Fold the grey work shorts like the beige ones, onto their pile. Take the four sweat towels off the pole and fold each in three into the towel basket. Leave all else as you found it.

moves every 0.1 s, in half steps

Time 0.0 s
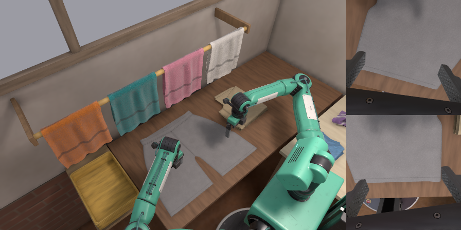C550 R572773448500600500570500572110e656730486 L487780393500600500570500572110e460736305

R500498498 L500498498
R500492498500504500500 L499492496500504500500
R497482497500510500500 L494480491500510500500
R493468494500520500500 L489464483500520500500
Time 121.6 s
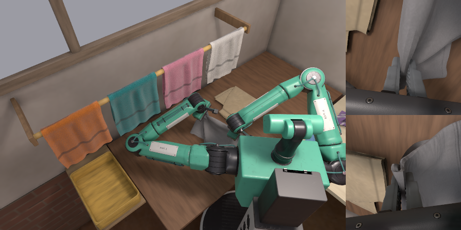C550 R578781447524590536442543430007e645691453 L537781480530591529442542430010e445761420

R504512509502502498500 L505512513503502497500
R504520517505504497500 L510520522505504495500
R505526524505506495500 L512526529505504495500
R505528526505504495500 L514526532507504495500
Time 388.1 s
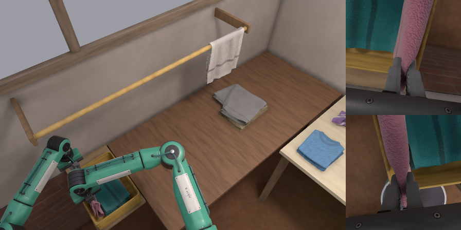C550 R399774355495600505579501561009e491717377 L371774391504600494420499439008e343733306

R520528512498500502500 L520528512499500504500e519508518
R520526512497502503500 L520526512e519508518
R520526512 L520524512500500502500
R522526513497502503500 L520524512497500503500
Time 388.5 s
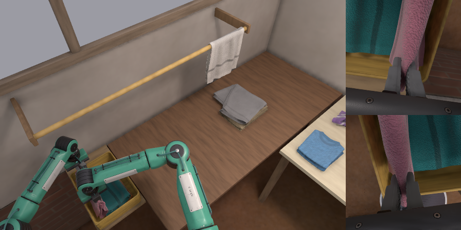C550 R403781358494600503579503561009e496721380 L375780394502600493421497439008e347735310

R521524515497500503500 L522524513
R523522515497500503500 L524522513497502503500
R523522515497502503500e529514510 L523522515497502503500
R524522513497502503500 L523522515499500504500
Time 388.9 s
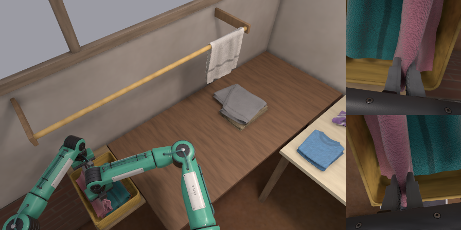C550 R407786362491600501579506561009e502725382 L380786398500600490421494439008e352737314

R523522515497500505500 L522522513499500506500
R521522515497500505500 L522522513497500505500
R523522515497500505500 L521522515497500505500
R522522513 L523522515497500503500
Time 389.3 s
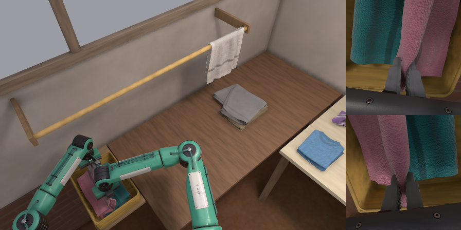C550 R412791365488599499579510561009e509729384 L384791401496599488421490439008e358739318

R521522515497502503500 L523520515497500503500
R521520515497502505500 L522520513497500505500
R521522515497500505500 L522522513497502505500
R521522515497500505500 L522522513497502505500
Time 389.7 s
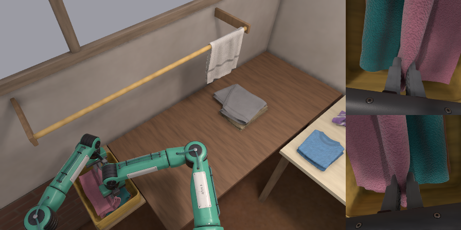C550 R417796369485599497578514560009e515733386 L389796405493599486421486440008e365742323

R522524513497500505500 L520524512
R520524512497500503500 L520522512499500504500
R516518510497500503500 L516518510499500504500
R510512508 L511512506
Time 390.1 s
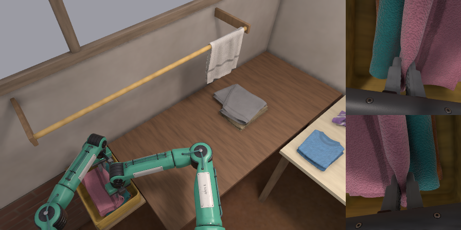C550 R420801372482598495578517560009e521737387 L393801408491598484422483440008e372745326

R505506503 L506506501500500502500
hold
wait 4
R498498498
L497498497
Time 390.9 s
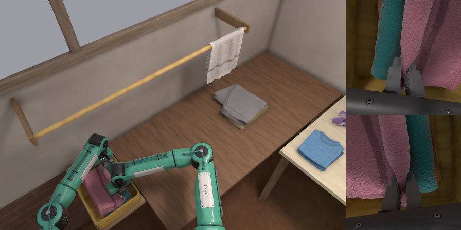C550 R421801372482598495578517560009e522738387 L393801408490598484422483440008e374745327

R498498498
L499498496
hold
hold
hold
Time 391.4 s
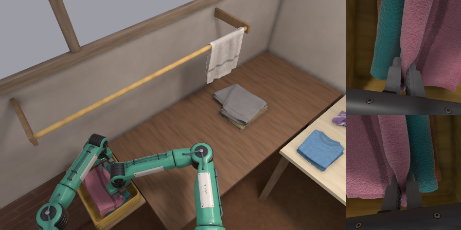C550 R421801372482598495578517560009e522738387 L393801408490598484422483440008e373745327

R500496498500500500521 L500496498498500500522
hold
R498496498
R498496498500502500540 L501496496500500500540
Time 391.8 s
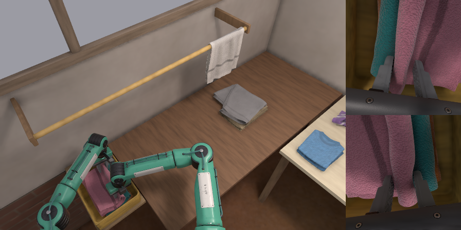C550 R421801372482598495578517560030e522738387 L393801408490598483422482440030e374745327

R500494498e498494500 L501494496500500498500
R502494498500500498500 L500492498
R502494498 L500492498503500497500
R500494498502500498500 L502494498
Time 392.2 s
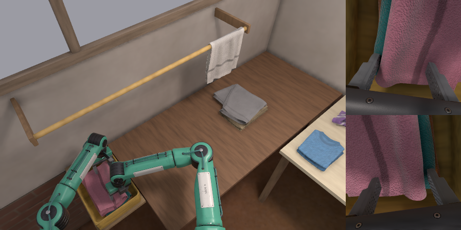C550 R421800372483598495578516560070e522736387 L393800408492598484422484440070e374745327

R500494498503500497500 L500494498503500497500
R500492498503500497500 L500492498
R498480498503500497500 L498480498503500497500
R498468498505500495500 L499470496505500495500e491482496
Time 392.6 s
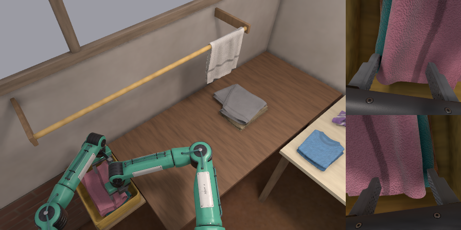C550 R421798372485599497579514560070e521735386 L393798408494599486421486440070e372744326

R499464496506500493500 L497464493506500493500
R497464493506500493500e485472495 L497462495506500493500
R497464495505500495500 L497462495506498493500
R497464495506500493490 L497462495505500495490
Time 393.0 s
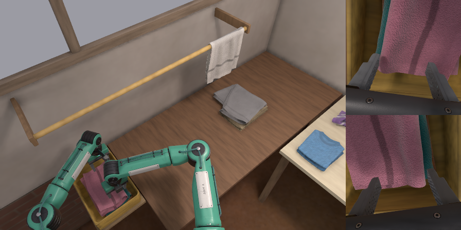C550 R420791372490599501579508560070e518729385 L393791408499599490421493439070e368740324

R495460493503500495500 L493460492503500495500
R491454492503500497500 L492454490
R490452492 L490454490501500496500
R490452490503500497500 L492452490503500497500
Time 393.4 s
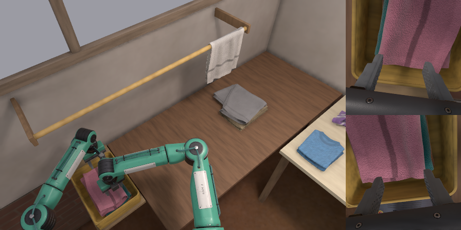C550 R419782371492600503579504561060e515724384 L391782407502600492421496439060e365736322

R490452490 L488452489
R490452490503500497500e482470490 L488454489502500498500
R490454490 L490452490503500497500
R490456490503500497500 L492454490
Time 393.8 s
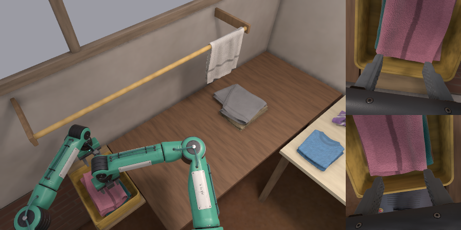C550 R417772369495600505580501561060e511717382 L389772405504600494421499439060e362732320

R495472493500500498500 L495472493
hold
hold
hold
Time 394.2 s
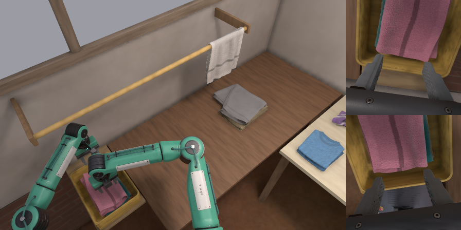C550 R416769368496600505580500561060e510716381 L388769404504600494421500439060e362730319

R509494494502492500500 L501494486502494498500
R518490492504484499495 L502490472502486498495
R531486488504476499500 L501486457503476497500e457496472
R540484484504470499496 L503484447501470494496e450492465
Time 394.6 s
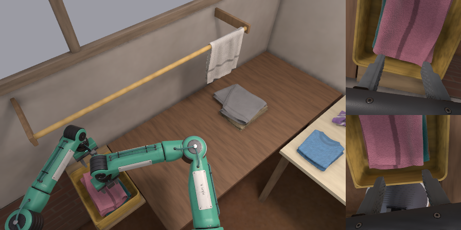C550 R419767367495600507573499569055e513715381 L388767400506600496427502432055e356730316

R546484485506466499500 L504484444501466494500e449496462
R541486488506466499496 L507486446501466494497
R538488494504466499500 L507488450501466494500
R533490499504468499500 L508492453503466497497
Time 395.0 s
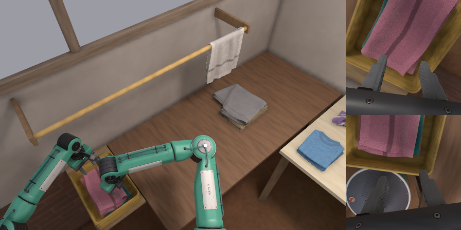C550 R428765365494599509553496585047e522715382 L389765389511599500447505416048e345729307

R528494504506468499500 L514494456503468495500
R521496509510468500496e524502501 L515496460505470495500
R517496514512468503500e527502500 L516498463509470494500
R515498517513468505500 L518500463511472494496
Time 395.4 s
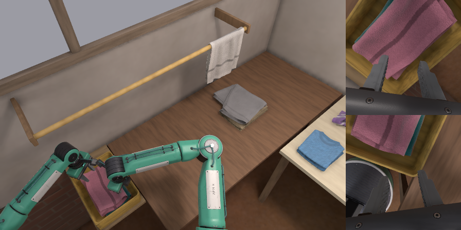C550 R433764367490599513532490594043e529716382 L392764381513599508468511406045e337729300

R516502520515470505500 L520502463514474493500
R516504520515470505497 L522502464514474493500
R514504519515470507500 L520504463513472495500
R515504517515470507500 L522504464515472495497e476500468
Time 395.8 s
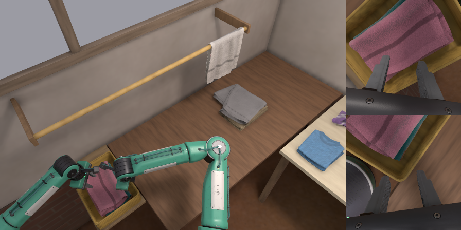C550 R436765372482596521510481598040e536719382 L397765373514597520488522403041e331731292

R516506520515470505500 L522506466515474495500
R516506520515470505496 L521506468513474495500
R514506519515470507500 L519508469514472493500
R516508520515470507500 L518508473514472493497
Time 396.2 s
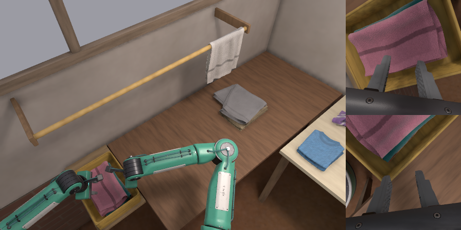C550 R439766376472593526489471595036e545723382 L401767367513593534509533406038e327731286

R517508518515470505500 L515508477513474495500
R515508517515470505497 L513510478515474495500
R515508517515470507500e543524491 L510510482515474495500
R515510517515470507500e550520488 L507508487515474495497
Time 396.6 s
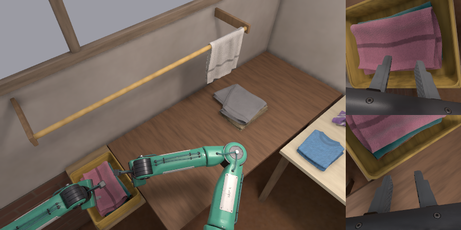C550 R442769380462588528470460587033e555728380 L404769362508588546528542414035e325732284

R515508517516472510500e546526487 L505508495517478496500
R513508517520476512500e544530487 L504508501521484498500
R510508519523484515500e548530486 L503508507524494501500
R510510521524490520500 L504510511529502506500
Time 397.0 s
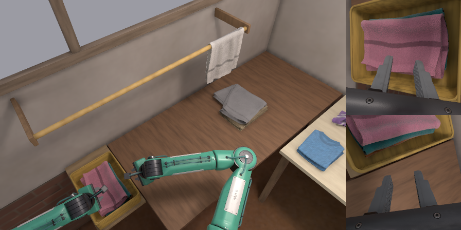C550 R445771384449580532460445574033e565734377 L405771363503580560538554425032e324734282

R510510521524494521500 L507510514533508507500e497520495
R510510521526494524500 L512510519533508507500
R510510519526494524500 L514510521533508507500
R510512519524494521500 L513512523533508507500
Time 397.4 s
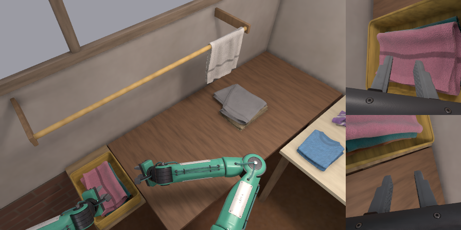C550 R447773389435563542468427560033e575742373 L407773367503564577531573439032e323739282

R507510516521494517500 L510508521527506506500
R504506509516494512500 L507506516520504504500
R503502503
R502500500502500502500
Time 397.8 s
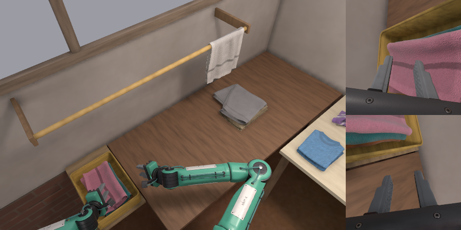C550 R448775392428552546473418551033e580746369 L408775371503552585527582449032e324745283

hold
hold
R498496498
R500490498e498490502 L500492498e500492500
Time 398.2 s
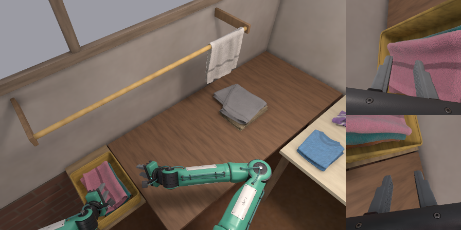C550 R448775392428552546473418551033e580747369 L408775371503552585527582449032e323745283

R500478498e500480500 L500480498e498480500
R500466498e500470500 L500466498e498468500
R499454496e498462502 L500454498e498460500
R498450498e498458502 L498450498e500458500
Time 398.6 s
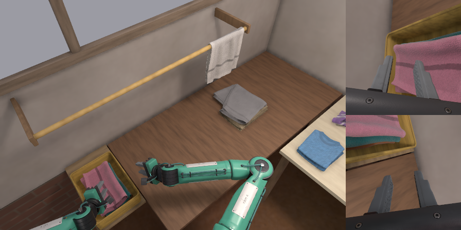C550 R448767392428552546473418551033e580741369 L408767371503552585527582449032e324739283

R500454498e498460502 L498454498e500460500
R500456498e498458502 L500456498e498458500
R500456498e498456502 L500456498e500458500
R498460498e498460502 L500458498e498462500
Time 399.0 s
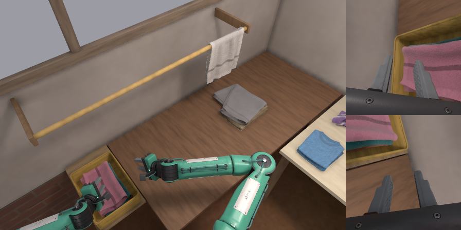C550 R448758392428552546473418551033e580731369 L408758371503552585527582449032e324729283

R498464498e498464502 L498462498e500466500
R500462498e498466502 L500464498e498468500
R500456498e498460502 L500458498e498460500
R501454496e500456500 L501454496e498456500
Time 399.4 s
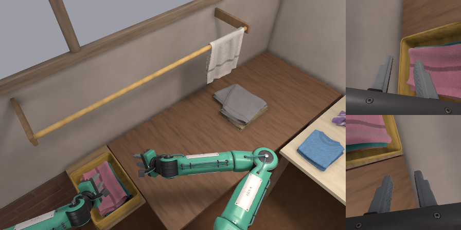C550 R448750392428552546473418551033e580723369 L408750371503552585527582449032e324721283

R499454496e498456502 L501454496e498456500
R500456498e498458502 L500456498e498460500
R500456498e498458502 L500456498e498462500
R500460498e498458502 L498460498e500460500
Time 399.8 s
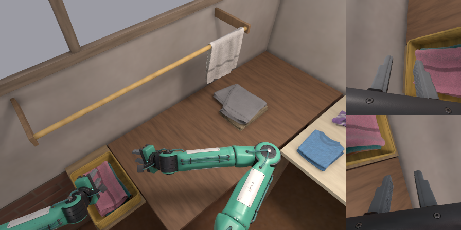C550 R448741392428552546473418551033e580714369 L408740371503552585527582449032e324712283

R498468498e498464502 L498468498e498466500
R499482496e498480502 L500482498e502480502
Re500496502 L500494498
R500498498
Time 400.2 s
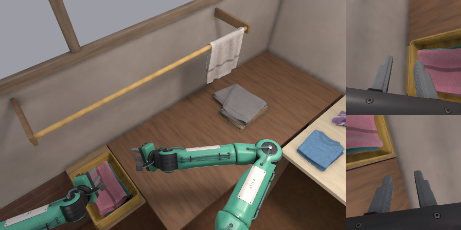C550 R448738392428552546473418551033e580709369 L408738371503552585527582449032e324707283

L498496498502500500500
hold
L501498496
B499497501
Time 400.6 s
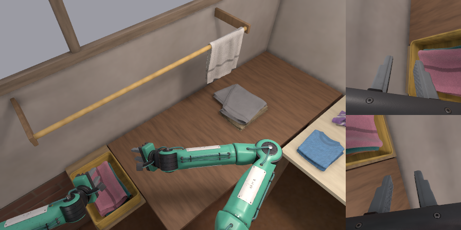C550 R448738392428552546473418551033e580709369 L408738371503552586527582450032e323707283

B498489503
B496477506
B494465509
B491454512
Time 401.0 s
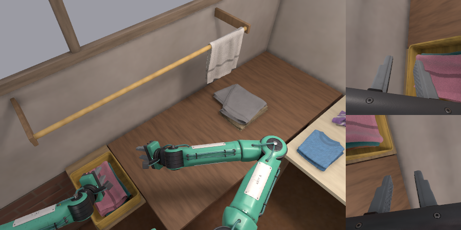C550 R455738394428552545472418550033e587709373 L416738372502551586528582450032e331707283

B490445514
B489440516
B489436517
B488435517
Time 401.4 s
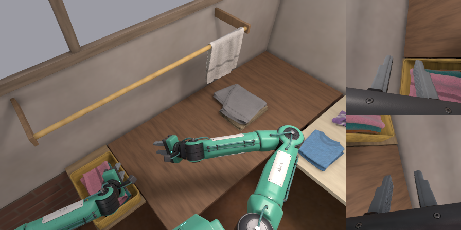C550 R474737400425552541470418549033e605709385 L436738377497552586530582451032e354707283

B489438516
B489441515
B490447514
B492457512
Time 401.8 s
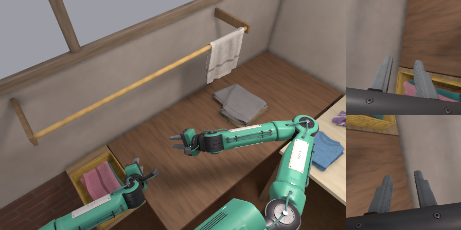C550 R492738407423552538468418548033e623709398 L455738382493552585532582453032e377707285

B494468508
B496479505
B498490503
B500495501
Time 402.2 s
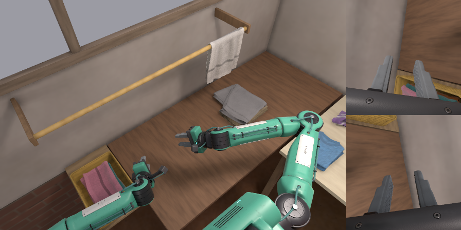C550 R496738409423552537467418547033e630709403 L459738383492552585533582453032e386707285

B501490500
B501482501
B501474501
B501466501
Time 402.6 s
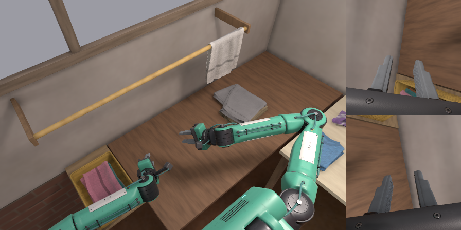C550 R503738414423552537467418547033e636709407 L466738388492552585533582453032e392707289

B501460502
B501454502
B502447502
B503442503
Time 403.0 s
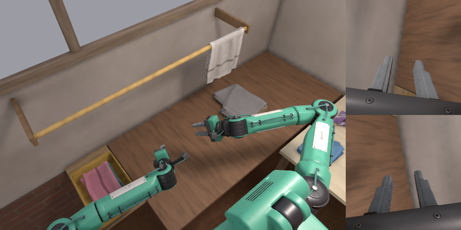C550 R519737425423552536467418547033e651709419 L482738399492551585533582454032e408707299

B503437503
B502434503
B502431503
B503428503
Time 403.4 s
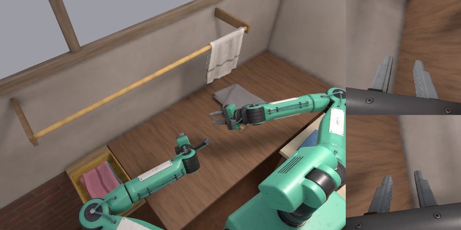C550 R541737441422552536466418546033e672709436 L505738415491552585534582454032e430707314

B503427503
B502427503
B502427503
B503427503
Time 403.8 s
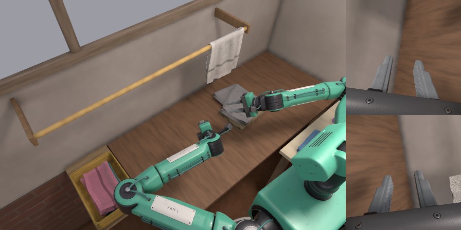C550 R565738459422552535466418546033e696709455 L529738432490552585534582454032e456707331

B503430503
B503432503
B502437503
B502441503
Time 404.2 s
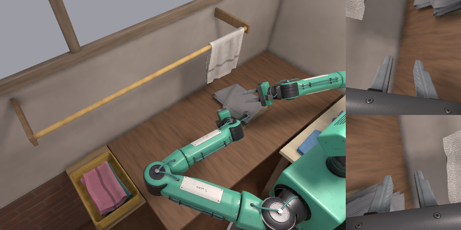C550 R587738476422552534466418546033e719709473 L551738449489552585534582454032e479707347

B502447502
B502451502
B501459502
B501465502
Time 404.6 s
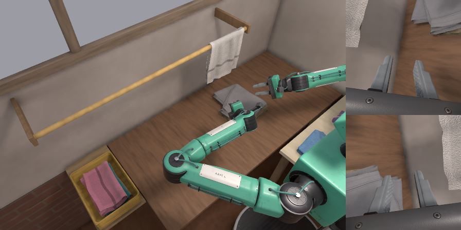C550 R602738487421552534465418546033e734709486 L566738460489552585535582455032e495707358

B501473501
B501479501
B501488500
hold
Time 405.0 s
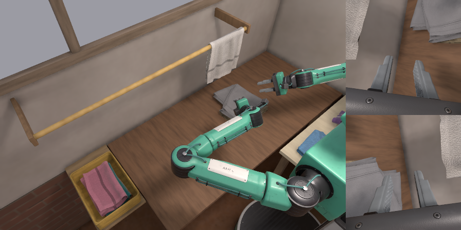C550 R607738492421552533465418546033e741709492 L572738464489552585535582455032e502707363

hold
hold
hold
hold
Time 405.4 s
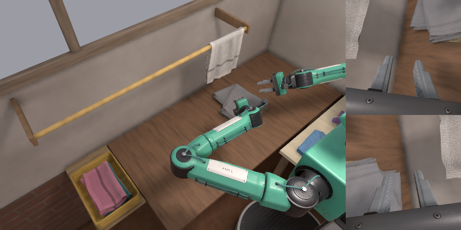C550 R607737491422552534465418546033e741709491 L571738464489552585535582455032e502707363

hold
hold
hold
R498498500505500503500 L500498500505500503500
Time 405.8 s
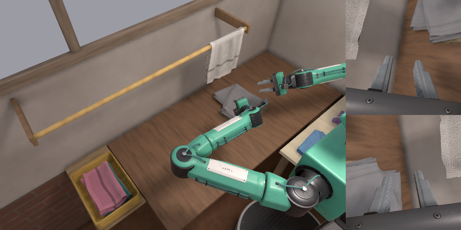C550 R607737491421552534465418545033e741709491 L571738464489551585535582455032e503707364

R495498503512500509500 L499498506512500509500
R492498509521500517500 L496498511521500515500
R489498512526500520500 L493498515526500520500
R489500514528500520500 L490500516528498522500
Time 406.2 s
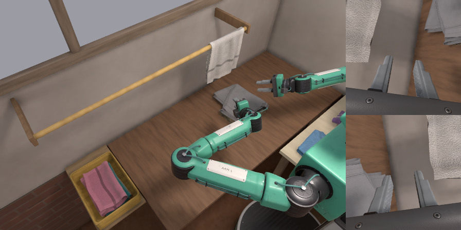C550 R605737494416536541476408532033e742714491 L570738467483536592524592468032e503712365

R488500516528498520500 L488498518528498520500
R488500520528498522500 L488500520528500520500e505532505
R487500522528500522500 L486500519528500520500e502530500
R485502521528500522500 L484500519528500522500
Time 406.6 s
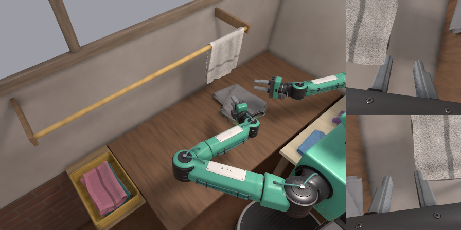C550 R602738499412514545491401512033e742724490 L567738472479514597509599488032e504719365

R485502521530500523500 L482502519528500520500
R484502525530500523500 L477502520530500521500
R484502527528500520500e485556493 L475504521530500521500
R484504529528498520500e481556492 L473506523528500522500e504528499
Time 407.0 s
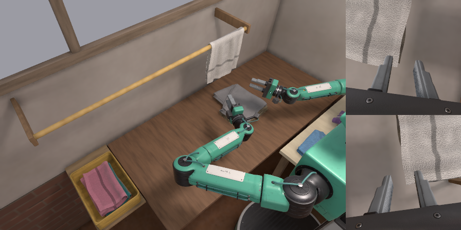C550 R598739505411491545506401492033e740736488 L562739477479490597494599509032e504727364

R482506535530498523500e478562489 L470506524528500522500e506526501
R482508537530500523500 L467506528528502522500e506524501
R481508539528500520500 L466508527528502520500
R481508539528500520500 L466508525528502520500
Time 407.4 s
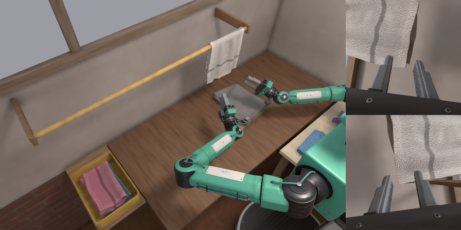C550 R594741513414468540522407472033e735748486 L555741483483467593478593529032e506732365

R482508537528500520500 L466508523528500520500
R484506535528498520500 L468504524528502522500
R485504534530498521500 L468504524528502524500e513510523
R485502534531498519500 L469504522526502524500e515506528
